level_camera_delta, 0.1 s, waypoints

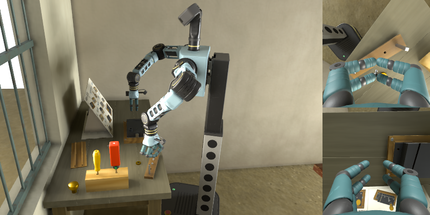R -173 729 1644, -1 100 1, 13 1 -99, 28, tips 19 -22 131, 19 22 131, -19 22 131, -19 -22 131. L -26 766 1107, 7 100 -6, -68 0 -74, 0, tips 19 7 108, 19 -7 108, -19 -9 109, -19 8 108. Base. Camera 830, 1 40 92, 100 -2 0

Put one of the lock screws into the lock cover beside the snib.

R500500500500500500501t500499500i500499500m500499500r500500500 L475488608500517500501t500499500i500501500m500501499r500498498 B500500500
